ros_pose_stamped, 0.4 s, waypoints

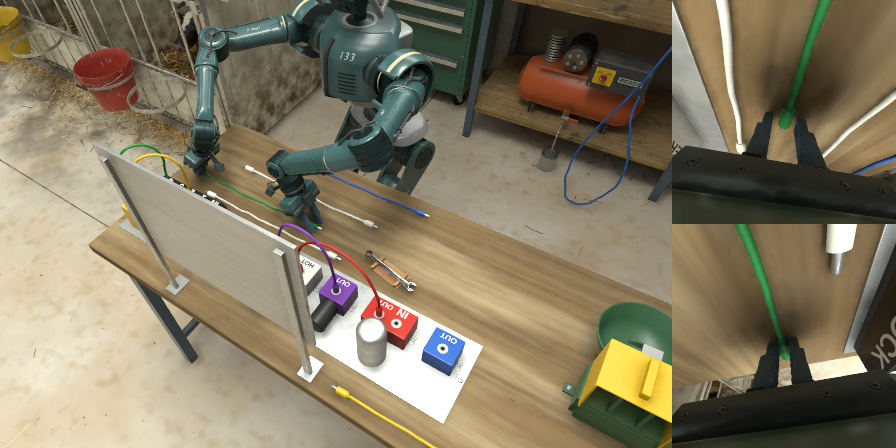R 551 -179 840, 14 -39 -91, 94 35 0, 14. L 393 241 838, -14 40 -91, -94 -33 0, 28. Base. Camera 823 1042 1889, -34 -55 -76, -81 59 -6
right_pose: {position: {x: 0.5511, y: -0.1795, z: 0.8396}, orientation: {x: 0.556, y: 0.803, z: -0.123, w: 0.174}}
right_gripper: {position: 0.0143}
left_pose: {position: {x: 0.3934, y: 0.2413, z: 0.8381}, orientation: {x: -0.797, y: 0.565, z: 0.177, w: 0.123}}
left_gripper: {position: 0.0284}
base: {forward: 0.0000, left: 0.0000, turn_left: 0.000}

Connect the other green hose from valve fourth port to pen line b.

right_pose: {position: {x: 0.5512, y: -0.1797, z: 0.8395}, orientation: {x: 0.556, y: 0.803, z: -0.123, w: 0.173}}
right_gripper: {position: 0.0000}
left_pose: {position: {x: 0.3971, y: 0.2302, z: 0.8321}, orientation: {x: -0.797, y: 0.565, z: 0.176, w: 0.122}}
